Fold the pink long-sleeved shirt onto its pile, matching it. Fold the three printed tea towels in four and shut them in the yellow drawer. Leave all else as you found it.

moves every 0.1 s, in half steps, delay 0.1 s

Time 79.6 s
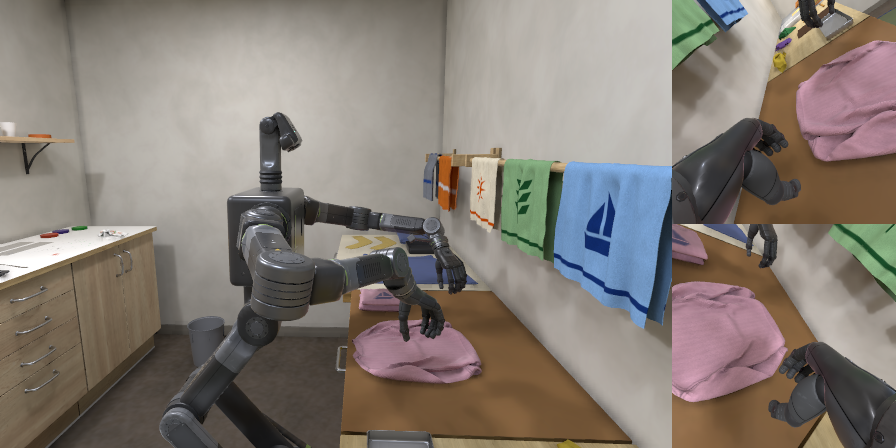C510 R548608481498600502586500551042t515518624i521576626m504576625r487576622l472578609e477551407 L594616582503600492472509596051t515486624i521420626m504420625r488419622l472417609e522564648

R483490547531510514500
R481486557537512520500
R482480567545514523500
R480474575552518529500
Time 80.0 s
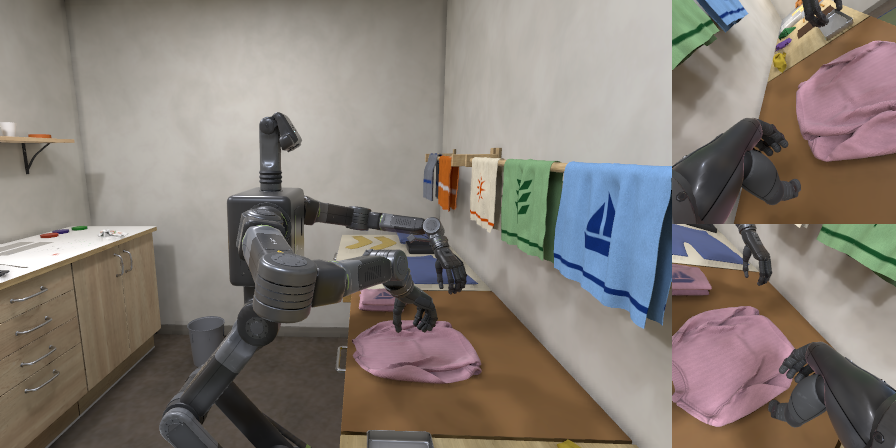C510 R544607491489597523589499546042t515518624i521576626m504576625r487576622l472578609e478552408 L594615582503600492472509596051t515486624i521420626m504420625r488419622l472417609e522564648

R481466579558522535500e514504505
R483454583565526540500e514502503
R487444581569530546500
R495434578575534554500
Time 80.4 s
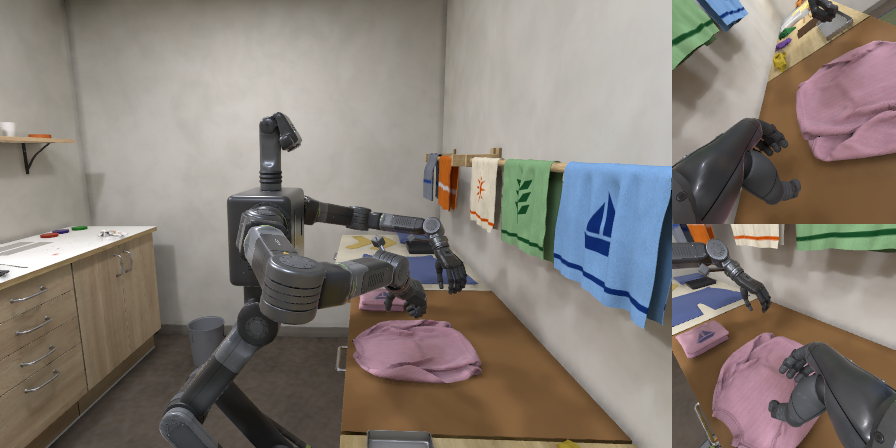C510 R541599508475576560594505533042t515518624i521576626m504576625r487576622l472578609e481553409 L594616582503600492472509596051t515486624i521420626m504420625r488419622l472417609e522564648

R504424570578536561500
R518418559580540567500e519516511
R531418546583542573500e519512509
R544420531585546581500
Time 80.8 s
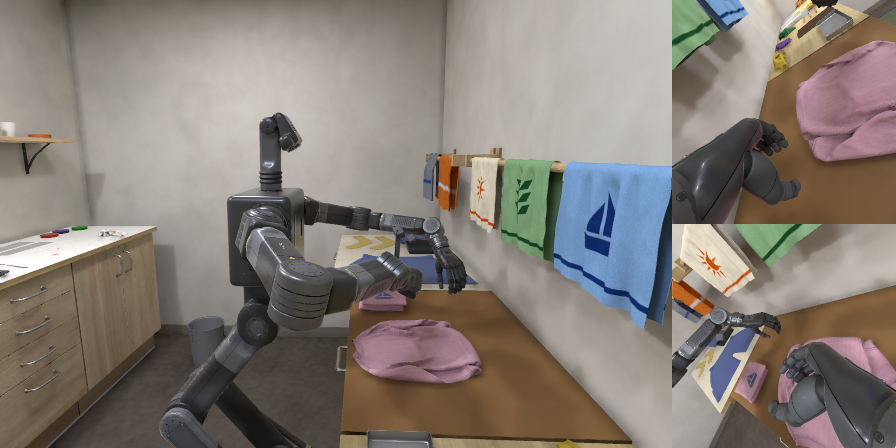C510 R542583522473524593593532518042t515518624i521576626m504576625r487576622l472578609e484557410 L594615582503600492472509596051t515486624i521420626m504420625r488419622l472417609e522564648

R559430514585548585500
R570440498586550589500
R581456481584550593500
R586474469584550595500
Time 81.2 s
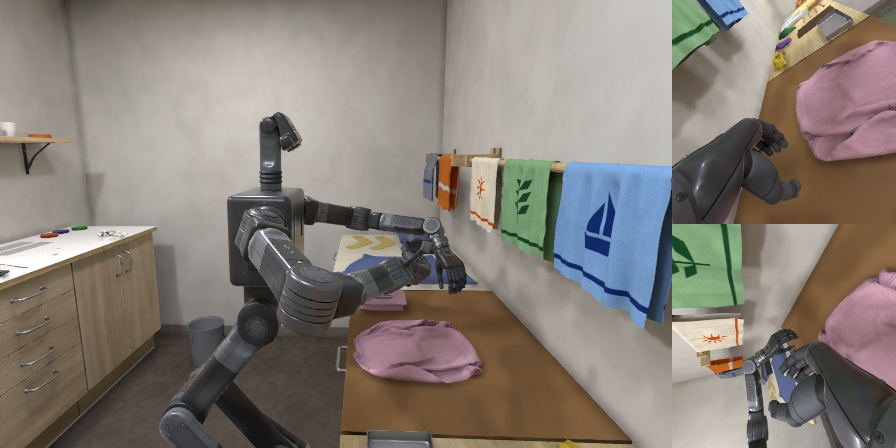C510 R556568524509463593569569521042t515518624i521576626m504576625r487576622l472578609e488560412 L594616582503600492472509596051t515486624i521420626m504420625r488419622l472417609e522564648

R586494459584550597500e519520513
R579512451582550595500e515524513
R571526448582548595500
R559538448578548593500
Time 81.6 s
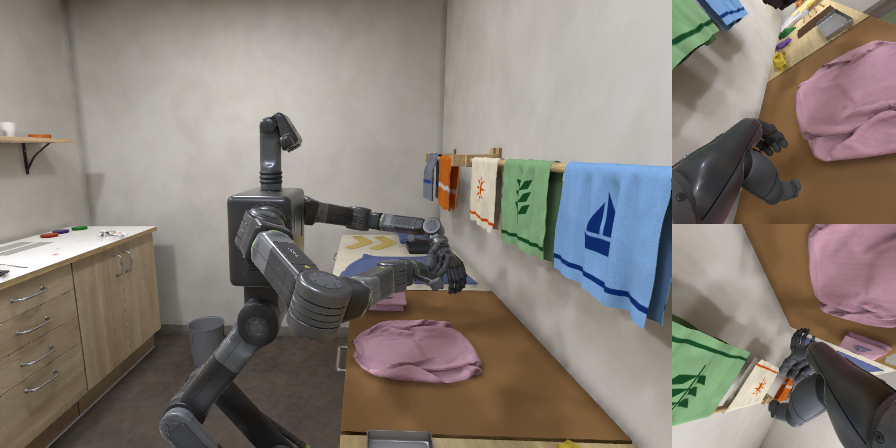C510 R574567515565446553529583548042t515518624i521576626m504576625r487576622l472578609e491563415 L594616582503600492472509596051t515486624i521420626m504420625r488419622l472417609e522565648

R547552453578548593500
R532558460574546590500
R514564467571544588500e513518513
R499566476569542586500e511518513
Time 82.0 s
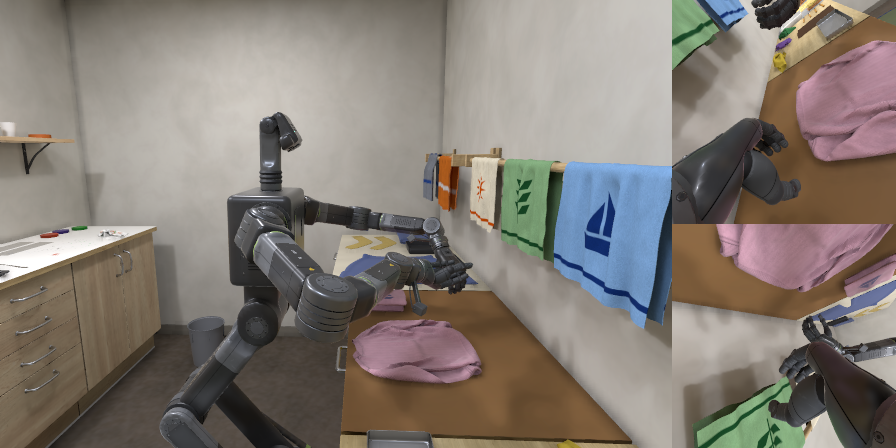C510 R585578504598483507505559581042t515518624i521576626m504576625r487576622l472578609e494565417 L594616583503600492472509596051t515486624i521420626m504420625r488419622l472417609e522564648

R483566487563542584500e511516511
R470562498559540583500e513512513
R458558507553538581500e513512511
R449552513549536577500e511512509
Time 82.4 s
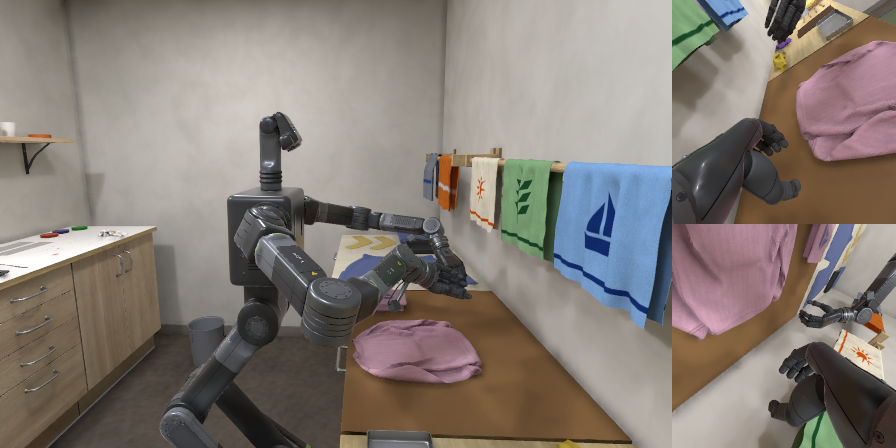C510 R581593501591540485506524597042t515518624i521576626m504576625r487576622l472578609e496568419 L594615583503600492472509596051t515486624i521420626m504420625r488419622l472417609e522564648

R441544518543532576500e511510509
R437534520538530572500e509510510
R435526522534526566500
R435518524528524560500
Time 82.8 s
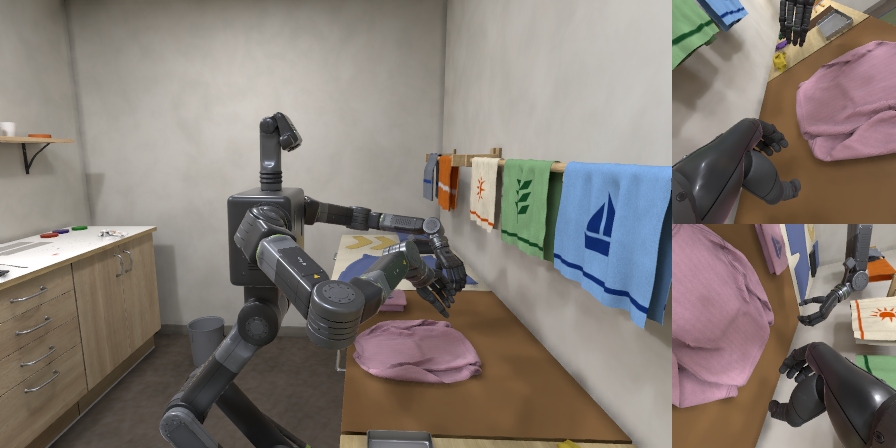C510 R569603504557581486521503598042t515518624i521576626m504576625r487576622l472578609e498570421 L594615582503600492472509596051t515486624i521420626m504420625r488419622l472417609e522564648

R437512524523520557500
R443504521519518551500
R449500517517514545500
R455498515512510537500e504510508
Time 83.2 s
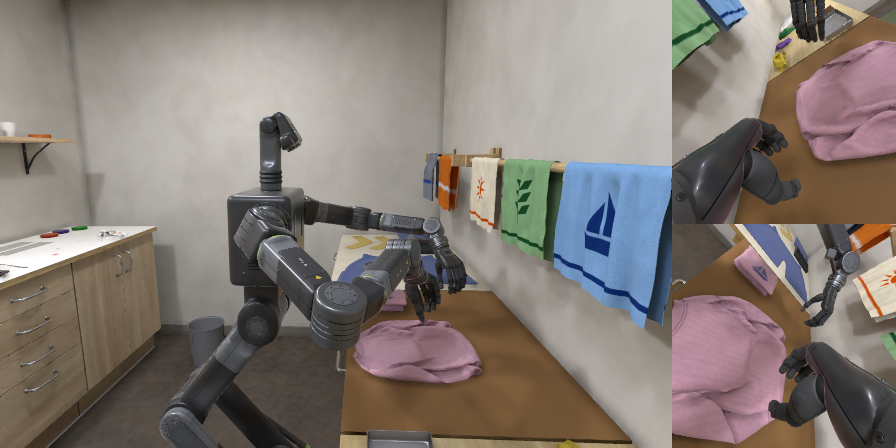C510 R556606509523597494534498594042t515518624i521576626m504576625r487576622l472578609e500571423 L594616583503600492472509596051t515486624i521420626m504420625r488419622l472417609e522564648

R461496512510508531500
R469496510507506524500
R478494505505506516500
R486496503503504510500
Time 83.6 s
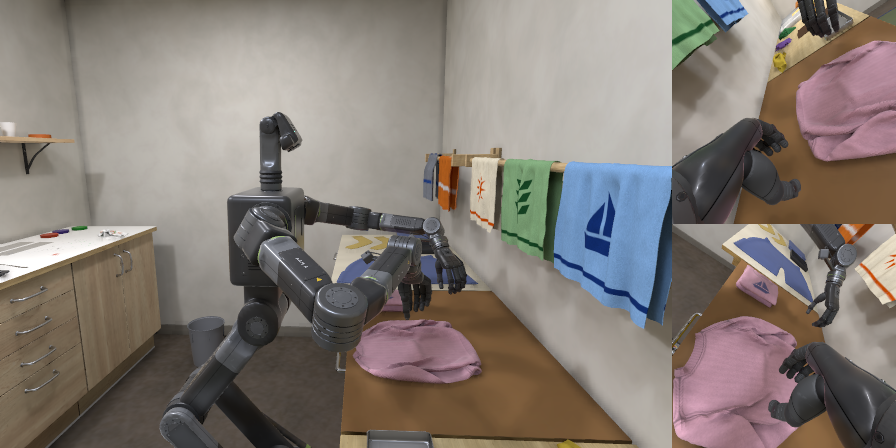C510 R549606511503600499539499592042t515518624i521576626m504576625r487576622l472578609e500573423 L594616583503600492472509596051t515486624i521420626m504420625r488419622l472417609e522564648

hold
hold
hold
R499502514498498500500
R500504530498496500500
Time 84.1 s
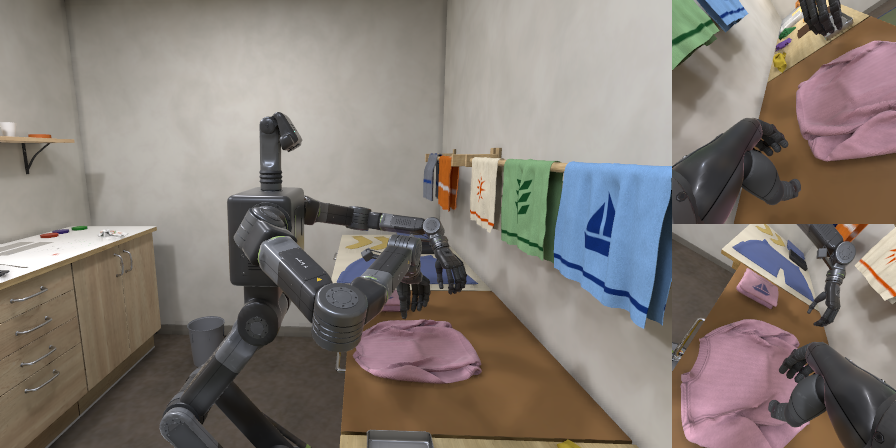C510 R548606511500600500540500592042t515518624i521576626m504576625r487576622l472578609e500573424 L594616583503600492472509596051t515486624i521420626m504420625r488419622l472417609e522564648

R499508548498496500500
R501510558498496500500
R500514568496494502500
R501518578494492502500t500501500i500499500
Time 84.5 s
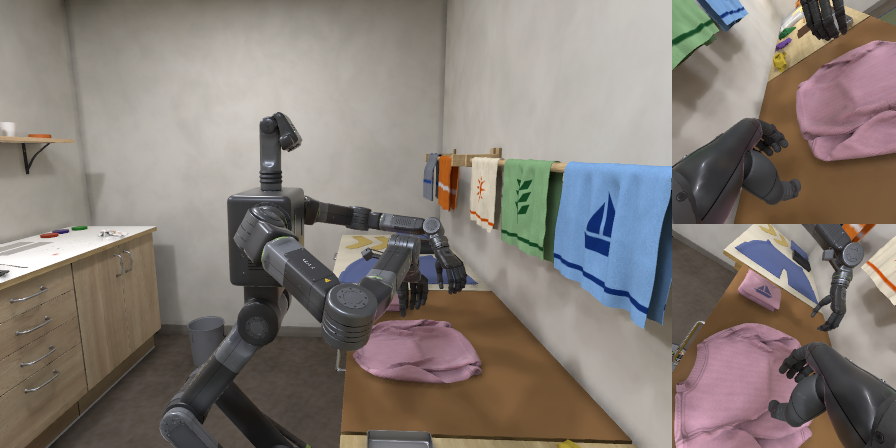C510 R548608519500600499538501592042t515518624i521576626m504576625r487576622l472578609e506575429 L594616583503600492472509596051t515486624i521420626m504420625r488419622l472417609e522564648

R499520586494492500500m500499500
R499522588494492500500
R499522588496492500500
R501524586496492500500i500499500r500499500l500499500
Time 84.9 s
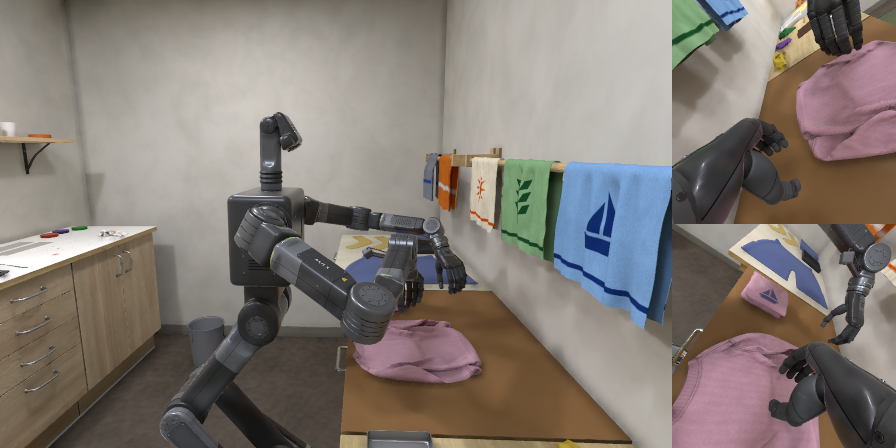C510 R548612534498600495533506594041t515519624i521575626m504575625r487576622l472578609e516578443 L594616583503600492472509596051t515486624i521420626m504420625r488419622l472417609e522564648

R501524580494490500500m500499500
R500524574494490502500m501500500
R502526568494490502500t500501500m500499500
R502526562496492500500
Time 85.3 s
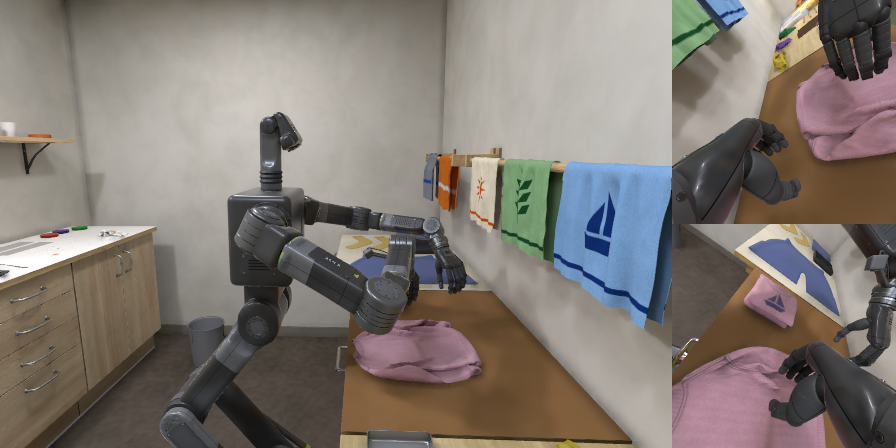C510 R549617550497600491527510596040t515519624i521574626m504574625r487575622l472577609e523581458 L594616583503600492472509596051t515486624i521420626m504420625r488419622l472417609e522564648

R501526558496492500500
R499526554496494500500
R499528552496494500500
R501530552498494500500
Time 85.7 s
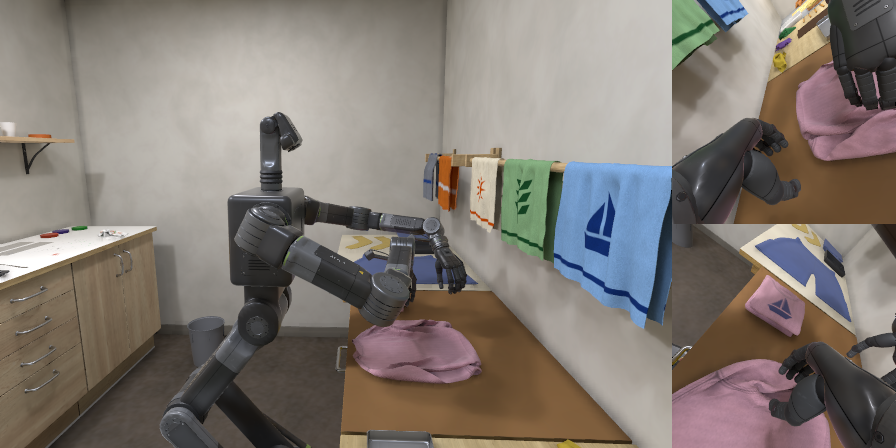C510 R549623563497599486522514597039t515520624i521574626m504574625r487575622l472577609e526582473 L594616583503600492472509596051t515486624i521420626m504420625r488419622l472417609e522564648

R501530548498494500500
R501530544498494500500
R500528536498494498500
R500528528498494500500
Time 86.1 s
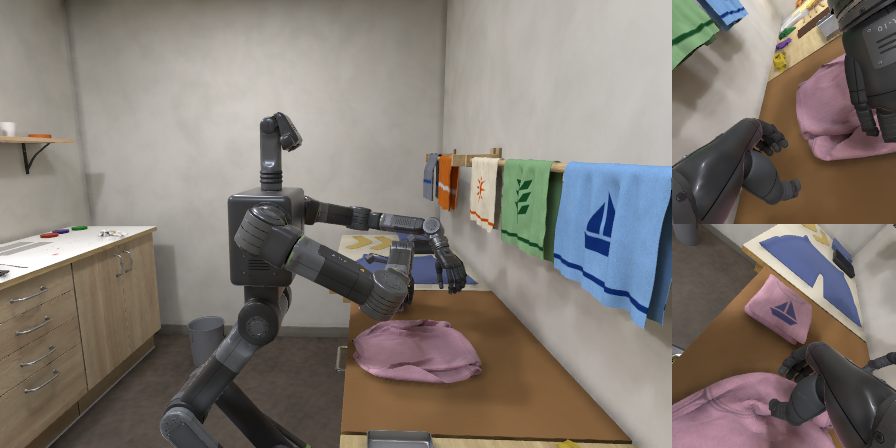C510 R550628572497599485518516597039t515520624i521574626m504574625r487575622l472577609e526584481 L594616583503600492472509596051t515486624i521420626m504420625r488419622l472417609e522564648

R499526518498494500500
R499524512498496500500
R498524506
R498522504
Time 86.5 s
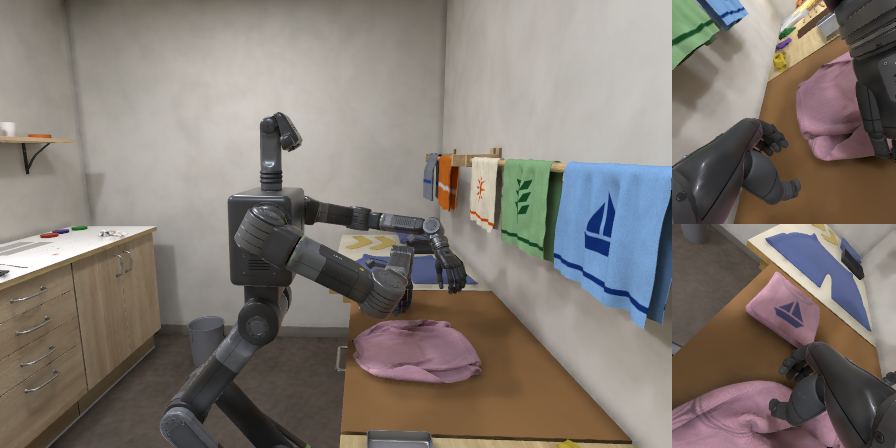C510 R550634576497598483514518597039t515520624i521574626m504574625r487575622l472577609e526585487 L594616583503600492472509596051t515486624i521420626m504420625r488419622l472417609e522564648

R498520500
R498520500
R498518500
R500516500
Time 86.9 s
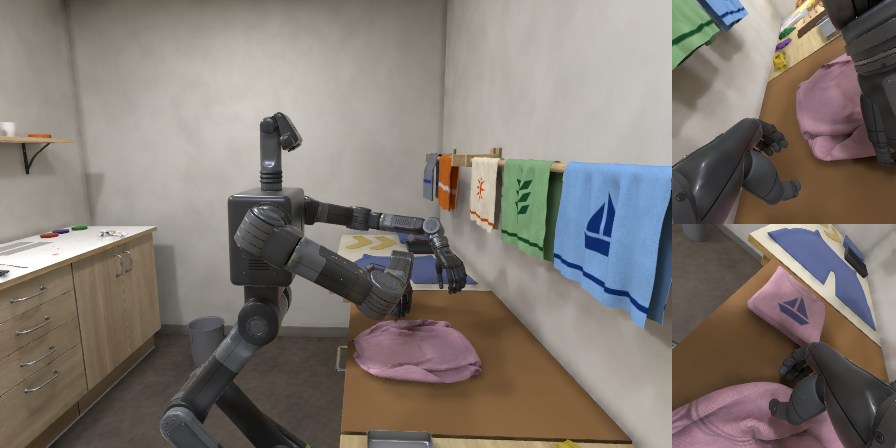C510 R550638577497598482514518597039t515520624i521574626m504574625r487575622l472577609e525587488 L594616583503600492472509596051t515486624i521420626m504420625r488419622l472417609e522564648

R500512500
R498508498
R496506498
R498504498
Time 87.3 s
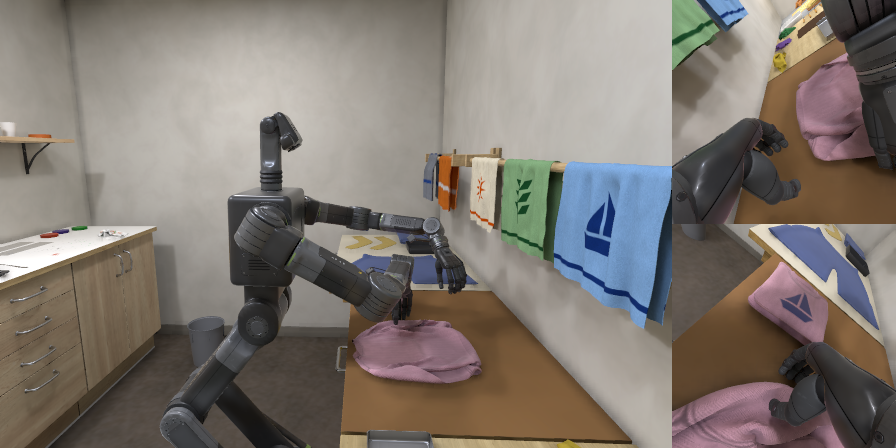C510 R550641577497598482514518597039t515520624i521574626m504574625r487575622l472577609e524588489 L594616583503600492472509596051t515486624i521420626m504420625r488419622l472417609e522564648

hold
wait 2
Rt500501500i500499500r500495500l500495500
Rt500506499i500497500m500499500r500493500l500493500
Rt501511498i500494499m500497499
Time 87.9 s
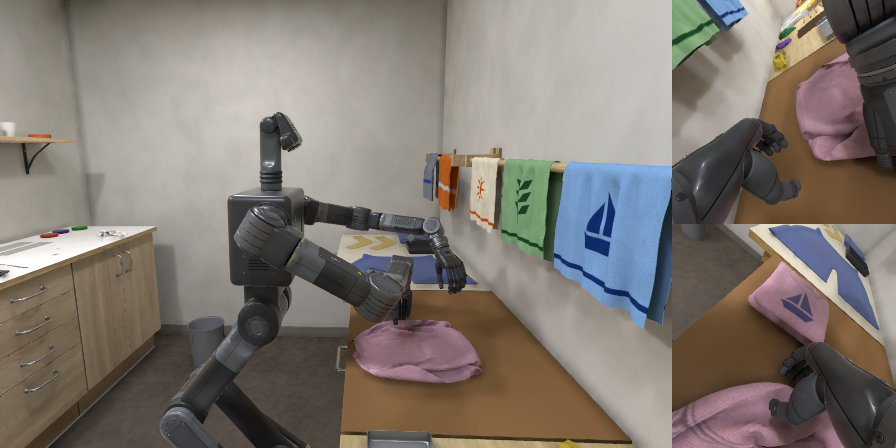C510 R550642577497598483514517597038t515520624i521573625m504574625r487574622l472576609e524588489 L594616583503600492472509596051t515486624i521420626m504420625r488419622l472417609e522564648

Rt501514497i500492498m500496499
Rt500508499i500495499r500498500l501498500
Rt500507499i500496500m500496500r500497500l501497500
Rt500501500r500497500l500497500
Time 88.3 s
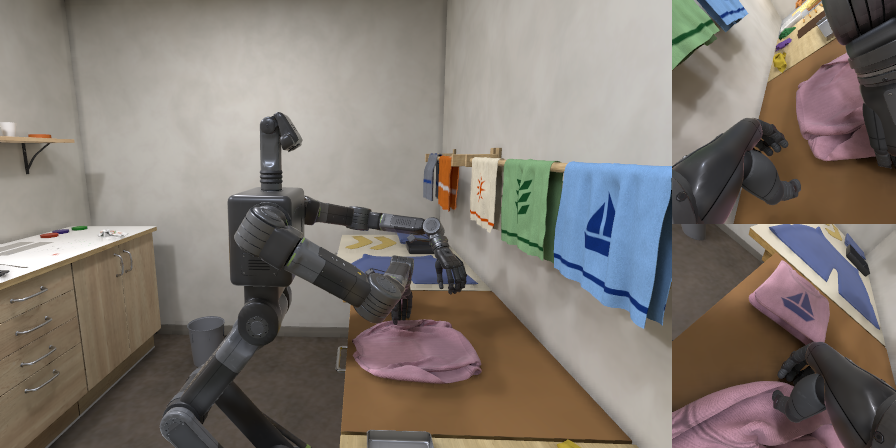C510 R550642577497598482514518597020t516533622i521565624m504570624r487568622l472570609e524589489 L594616583503600492472509596051t515486624i521420626m504420625r488419622l472417609e522564648

Rt499492502i500503501m500498501r500501500l500501500
Rt499497502i500501501m500501501r500498500l500498500
Rt500503500i500498500m501500500
Rt501512497i500494499m500498499r500497500l500497500
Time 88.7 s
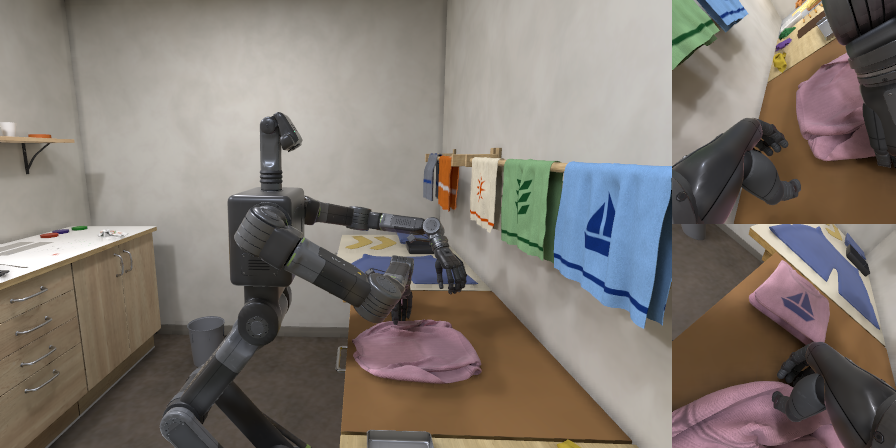C510 R550642577497598482514518597022t515530624i521566625m504568625r487566622l472568609e524588489 L594616583503600492472509596051t515486624i521420626m504420625r488419622l472417609e522564648

Rt501511497m500497499r500497500l500497500
Rt501508498i500496499m500497500
Rt500504499i500497499m500497500r500498500l500498500
Rt500503500r500498500l500498500
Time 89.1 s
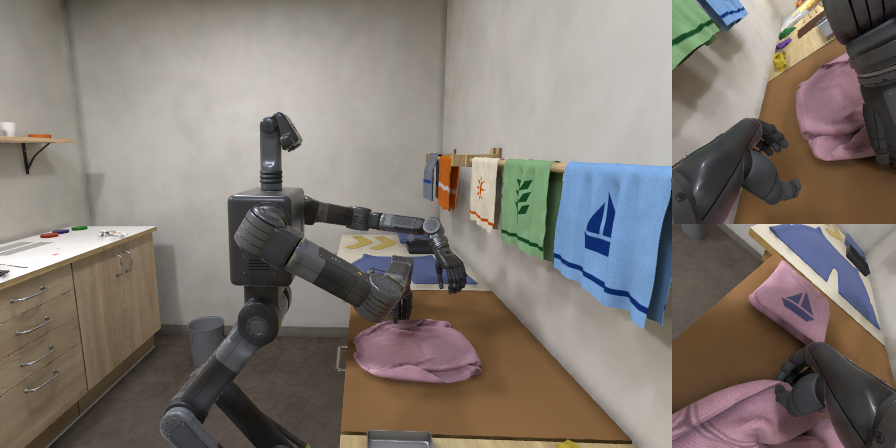C510 R550642577497598482514518597006t516541621i521560624m504565624r487562622l472564609e524588489 L594616583503600492472509596051t515486624i521420626m504420625r488419622l472417609e522564648

Ri500497500m500498500r500498500l500498500
Rt500502500m500498500l500498500
Rt500503499i500497500m500498500r500498500l500498500
Rt500504499i500496499m500497500r500497500l500498500
Rl500498500
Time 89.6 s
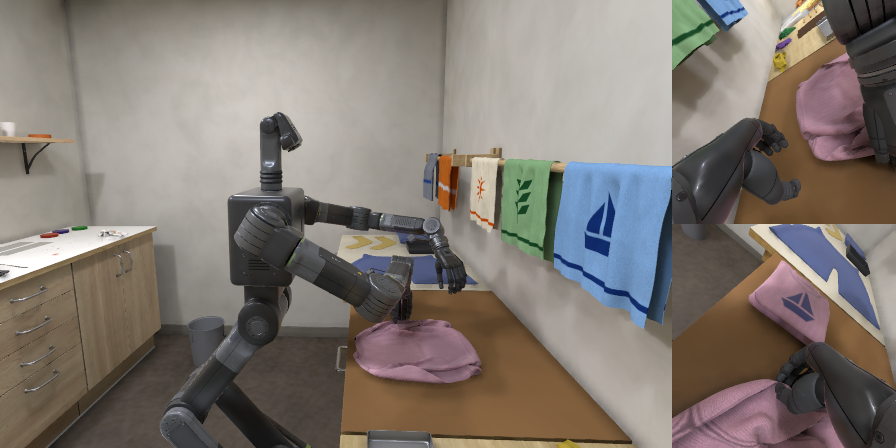C510 R550642577497598482514518597001t516543621i521558624m504562624r487559622l472561609e524588489 L594616583503600492472509596051t515486624i521420626m504420625r488419622l472417609e522564648

Rt500505499l500498500
Ri499495499m500498500r500498500l500498500
Rt500505498
Rt501506498i500494498l500498500
Ri500494498m500498499r500498500
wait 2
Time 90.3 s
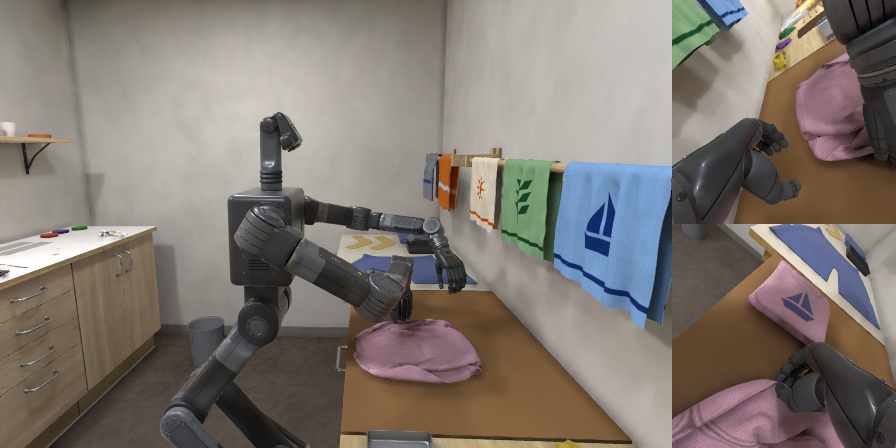C510 R550642577497598482514518597000t516544622i521558625m504558624r487555622l472557609e524588489 L594616583503600492472509596051t515486624i521420626m504420625r488419622l472417609e522564648

hold
hold
Ri500493498
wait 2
R496490496502500500500t500507498l500499500e506492494
R496480494506500498500
R498470492508500498500t500507497i499493498m500499500
R497464490510500497500t500507497r500499500
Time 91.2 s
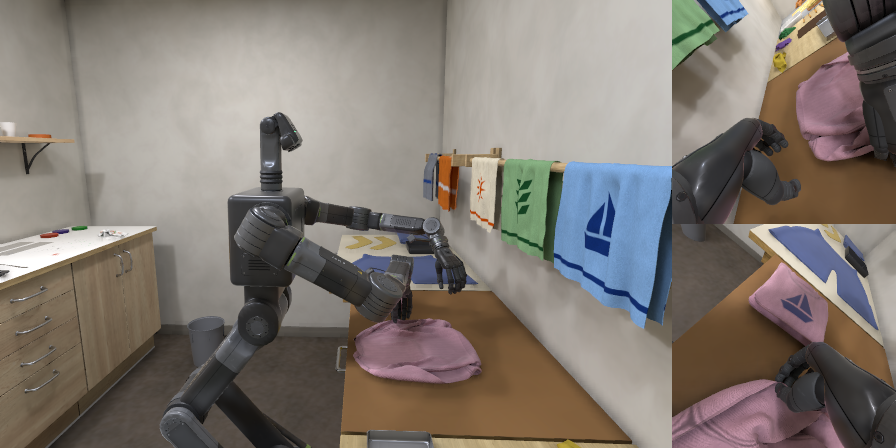C510 R550641577498599484514516598000t516544622i522558625m504557624r487554622l472556609e525587487 L594616583503600492472509596051t515486624i521420626m504420625r488419622l472417609e522564648

R495458488512500499500
R495456484514500499500m500499500
R495456482514500499500t501508497
R497458478514500497500l500499500
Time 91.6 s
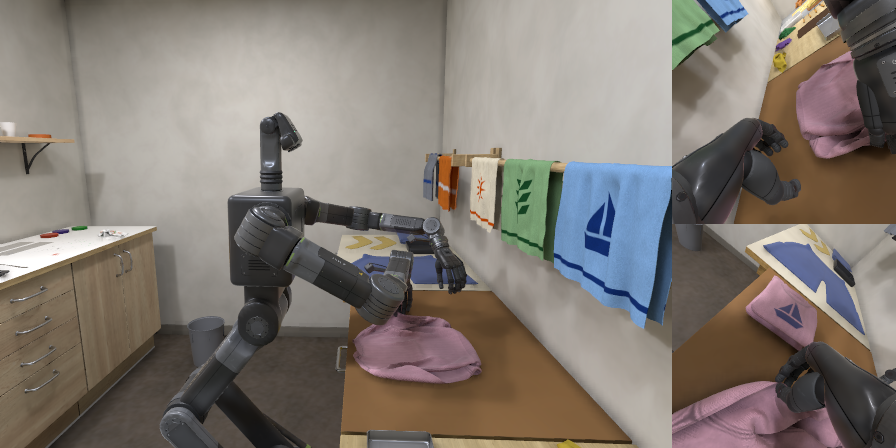C510 R550634575499600491514509599000t515544622i521557625m504557624r487553622l472556609e525587481 L594616583503600492472509596051t515486624i521420626m504420625r488419622l472417609e522564648

R496458474514500497500i499492497
R494460470516500497500
R494462468516500499500
R494466466516500499500
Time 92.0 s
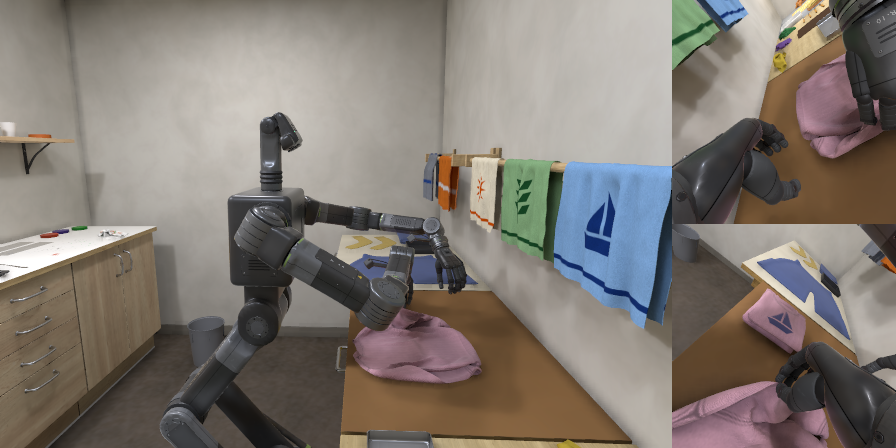C510 R549626571501600501515499599000t515544622i521557625m504557624r487553622l472555609e524587473 L594616583503600492472509596051t515486624i521420626m504420625r488419622l472417609e522564648

R496470464516500499500
R494474462516500497500
R494476460516500497500
R494478462514500497500m500498499
